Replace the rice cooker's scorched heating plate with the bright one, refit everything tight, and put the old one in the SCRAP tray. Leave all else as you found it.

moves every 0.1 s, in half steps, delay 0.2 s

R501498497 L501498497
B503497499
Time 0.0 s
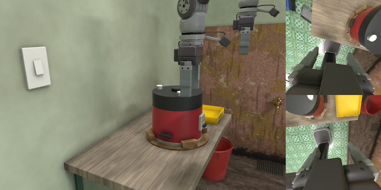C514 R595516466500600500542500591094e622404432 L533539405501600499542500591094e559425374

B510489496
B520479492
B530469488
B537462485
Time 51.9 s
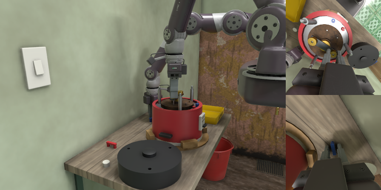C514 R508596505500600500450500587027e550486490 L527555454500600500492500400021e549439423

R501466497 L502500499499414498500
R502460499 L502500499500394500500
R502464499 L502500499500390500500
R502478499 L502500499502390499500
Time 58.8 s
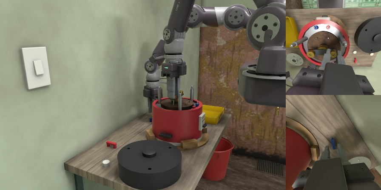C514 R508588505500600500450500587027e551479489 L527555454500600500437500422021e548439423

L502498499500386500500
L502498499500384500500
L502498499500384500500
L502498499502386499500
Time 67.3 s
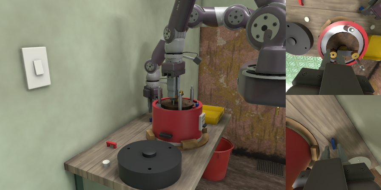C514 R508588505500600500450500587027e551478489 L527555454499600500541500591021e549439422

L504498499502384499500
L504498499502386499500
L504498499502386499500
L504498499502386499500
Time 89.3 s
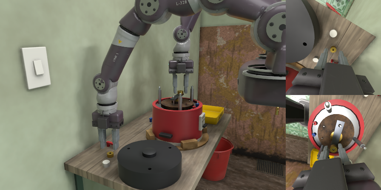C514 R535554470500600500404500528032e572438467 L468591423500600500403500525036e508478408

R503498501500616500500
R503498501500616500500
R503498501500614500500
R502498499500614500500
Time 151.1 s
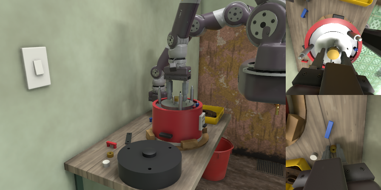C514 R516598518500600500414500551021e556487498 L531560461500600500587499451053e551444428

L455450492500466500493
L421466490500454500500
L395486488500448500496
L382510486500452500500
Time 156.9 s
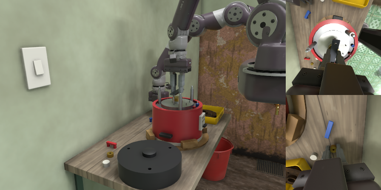C514 R515598518500600500414500551021e556487498 L531554461500600500587500450021e552440425

L501500497
hold
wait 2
L501508497
L501516497
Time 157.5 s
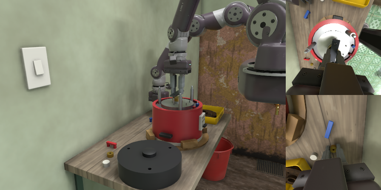C514 R516598518500600500414500551021e556487498 L531554461500600500587500450021e552440425

L501516497
L501512497500500500517
L501506497
hold
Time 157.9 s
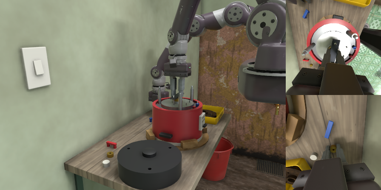C514 R516598518500600500414500551021e556487498 L531557461500600500587500450026e551442427

hold
R501494497 L501498497500498500500
R501478497500494500500 L501482497500494500500
R503458495500486500500 L499462496500484500500
R507430483500466500500 L489456491500462500500
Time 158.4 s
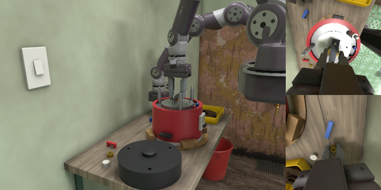C514 R516597518500600500414500550021e556486498 L531557461500600500587500451038e552442426

R513412468500446500500 L477462482500440500500
R520404451500430500500 L462474475500424500500
R526406439499420498500 L451488466500414500500
R531410429499418498500 L443502460500410500500
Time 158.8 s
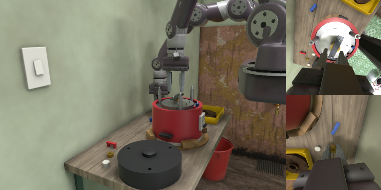C514 R517582514499600500403499523021e559469493 L528549459500600500598500482038e551437421

R535416421499420498500 L438512459500410500500
R535422415499426498500 L436520458500410500500
R536426412497436499500 L433526457501410502500
R538430410497456499500 L432530455501410502500
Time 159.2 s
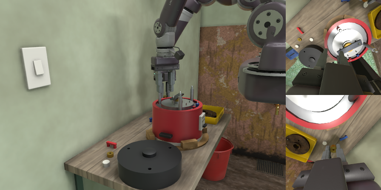C514 R523564499499600501406500466021e566450482 L515550451501600500589499545038e543439418

R540436411499474498500 L432534455501408502500
R536446419499488498500 L431540456501408502500
R531458429 L430544454498410501500
R524472444 L431546456498410501500
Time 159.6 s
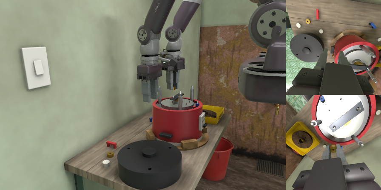C514 R531550480499600501419500441021e575438471 L501557442500600501542499591038e533446415

R518484460 L431548457501410502500
R511494477 L431552457501410502500
L436556458499410503500
L438560459499410503500
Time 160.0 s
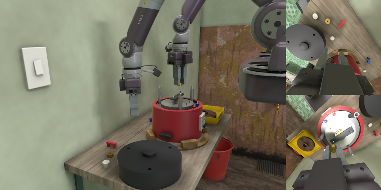C514 R535545470500600500419500441021e579434466 L486567433501600500477500597038e521456412

L442562464501410502500
L450564468501414502500
L462562473499420503500
L475552483499438503500
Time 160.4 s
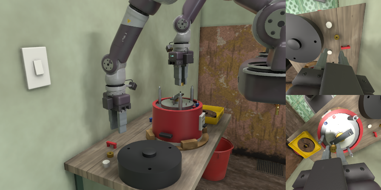C514 R535545469500600500419500441021e579434466 L474579426501600500427501569038e513466409

L489538493501458504500
L497518499501480504500
L503504501501494502500
hold
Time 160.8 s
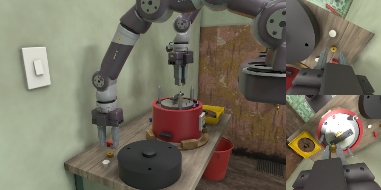C514 R535545469500600500419500441021e579434466 L468591422500600500404500527038e508478407

hold
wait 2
R503498501 L503498501
hold
L503498501
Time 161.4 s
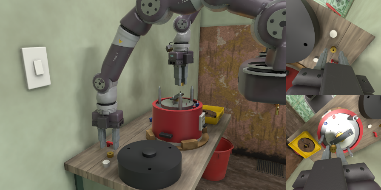C514 R535545470500600500419500441021e579434466 L468591423500600500403500526038e508478407

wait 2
R503514501
R503528503500502500500 L503500501
R503528503 L501516502
R503520501 L501532502
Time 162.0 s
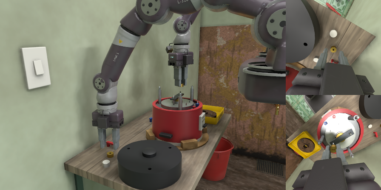C514 R535548470500600500419500441021e577436467 L468591423500600500403500526038e508478407

R504516499 L503536501
R504512499 L503528501
L504516501
hold
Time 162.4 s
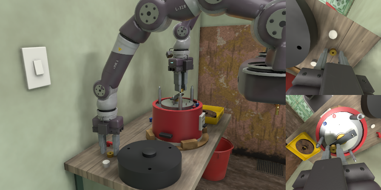C514 R535552470500600500419500441021e576438467 L468597423500600500403500526038e507483408

hold
L502496499500500500462
hold
hold
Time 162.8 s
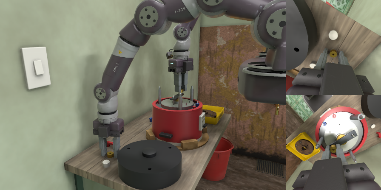C514 R535553470500600500419500441021e575438467 L468599423500600500403500526023e507485408

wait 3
R503504501
R503508501500506500500
R503506501500544500500
R504502501500586500500
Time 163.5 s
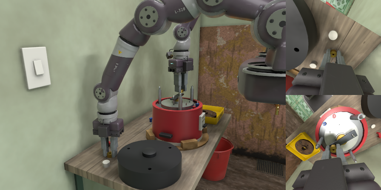C514 R535553470500600500419500442021e575439467 L468599423500600500403500526021e507485408

R504502501500606500500
R504502501500610500500
R504502501500610500500
R504502501500612500500
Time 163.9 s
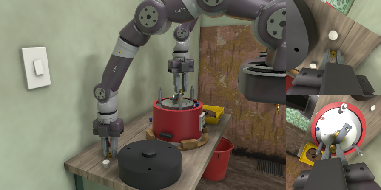C514 R535553470500600500400500497021e575439467 L468599423500600500403500526021e507485408

R504504501502612499500
R504504501502610499500
R504502501500610500500
R504502501500612500500
